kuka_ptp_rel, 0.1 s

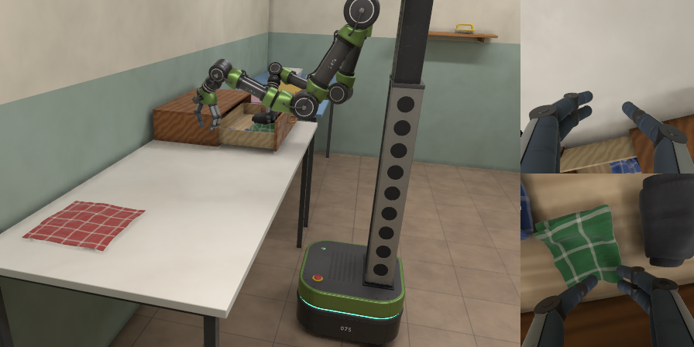R joints 15 5 102 40 -109 93, 483 -263 81, 0 -4 -100, -9 -100 4, 26, tips 0 -22 146, 12 21 147, -12 21 147. L joints 3 21 94 16 -77 157, 644 220 161, 0 0 -100, 93 -37 1, 41, tips 0 30 146, 12 -29 147, -12 -29 147. Torso joints 674. Base. Camera 46 1853 642, 21 -91 -37, -97 -23 3

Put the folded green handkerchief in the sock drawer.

R: PTP_REL {A1 0.09, A2 -0.06, A3 -1.25, A4 -0.25, A5 0.95, A6 -0.94}
R: GRIP(26.5)
L: GRIP(41.2)
